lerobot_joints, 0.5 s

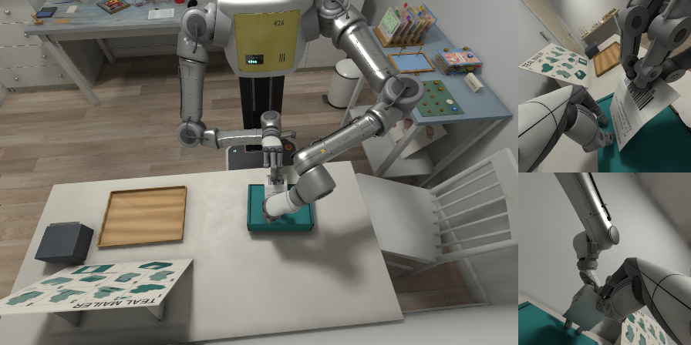R joints 30 19 -70 109 -63 -88 83, 568 -10 177, 86 -10 -50, 49 -6 87, 0, tips 17 41 133, 25 53 135, 7 54 134, -11 47 60. L joints 77 36 -81 88 96 -43 -20, 663 -22 92, -2 0 -100, -15 99 1, 7, tips 16 -34 134, 16 -69 136, 7 -47 80, -11 -44 72. Torso joints 729. Base. Camera 963 -89 873, -51 3 -86, 8 100 -1
{"right_j1.pos": 30.4, "right_j2.pos": 19.2, "right_j3.pos": -70.3, "right_j4.pos": 109.0, "right_j5.pos": -62.6, "right_j6.pos": -88.4, "right_j7.pos": 82.9, "right_grip.pos": 0, "right_thumb_x.pos": 17.1, "right_thumb_y.pos": 41.3, "right_thumb_z.pos": 133.1, "right_index_x.pos": 25.4, "right_index_y.pos": 52.6, "right_index_z.pos": 134.9, "right_middle_x.pos": 6.6, "right_middle_y.pos": 54.0, "right_middle_z.pos": 134.1, "right_ring_x.pos": -10.6, "right_ring_y.pos": 47.0, "right_ring_z.pos": 60.2, "left_j1.pos": 76.9, "left_j2.pos": 35.8, "left_j3.pos": -81.2, "left_j4.pos": 88.4, "left_j5.pos": 96.5, "left_j6.pos": -43.1, "left_j7.pos": -20.0, "left_grip.pos": 7, "left_thumb_x.pos": 15.8, "left_thumb_y.pos": -34.2, "left_thumb_z.pos": 134.4, "left_index_x.pos": 16.2, "left_index_y.pos": -68.7, "left_index_z.pos": 136.0, "left_middle_x.pos": 7.1, "left_middle_y.pos": -46.9, "left_middle_z.pos": 80.2, "left_ring_x.pos": -11.0, "left_ring_y.pos": -43.8, "left_ring_z.pos": 71.5, "t1.pos": 728.5, "forward.pos": 0.0, "left.pos": 0.0, "turn_left.pos": 0.0}

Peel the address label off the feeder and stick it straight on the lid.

{"right_j1.pos": 30.5, "right_j2.pos": 19.1, "right_j3.pos": -70.2, "right_j4.pos": 109.5, "right_j5.pos": -62.5, "right_j6.pos": -88.6, "right_j7.pos": 82.3, "right_grip.pos": 0, "right_thumb_x.pos": 17.1, "right_thumb_y.pos": 54.2, "right_thumb_z.pos": 129.1, "right_index_x.pos": 23.1, "right_index_y.pos": 44.9, "right_index_z.pos": 131.7, "right_middle_x.pos": 5.6, "right_middle_y.pos": 48.9, "right_middle_z.pos": 130.8, "right_ring_x.pos": -10.6, "right_ring_y.pos": 47.1, "right_ring_z.pos": 60.3, "left_j1.pos": 75.2, "left_j2.pos": 45.6, "left_j3.pos": -75.8, "left_j4.pos": 91.3, "left_j5.pos": 105.3, "left_j6.pos": -45.2, "left_j7.pos": -29.8, "left_grip.pos": 8, "left_thumb_x.pos": 16.0, "left_thumb_y.pos": -34.0, "left_thumb_z.pos": 134.4, "left_index_x.pos": 16.6, "left_index_y.pos": -68.2, "left_index_z.pos": 136.2, "left_middle_x.pos": 7.0, "left_middle_y.pos": -46.8, "left_middle_z.pos": 79.9, "left_ring_x.pos": -11.0, "left_ring_y.pos": -43.7, "left_ring_z.pos": 71.6, "t1.pos": 725.0, "forward.pos": 0.0, "left.pos": 0.1, "turn_left.pos": 0.0}
